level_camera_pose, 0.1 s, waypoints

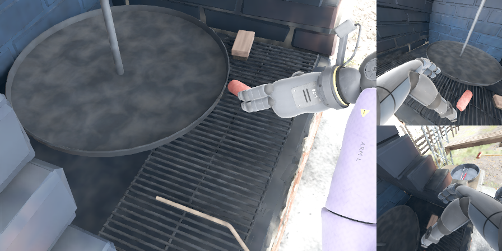R 238 352 760, -84 54 -6, 14 33 93, 83, tips 17 -11 104, 26 92 107, 7 92 107. L 124 493 516, -17 69 70, 94 -10 32, 83, tips 17 11 104, 26 -92 107, 7 -92 107. Camera 1477, -3 74 67, 100 5 0
R560588440416554494514533593083t500500500i500500500m500500500 L531623379483569570594490532083t500500500i500500500m500500500

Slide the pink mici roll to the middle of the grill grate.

L537631389470569566590498543083
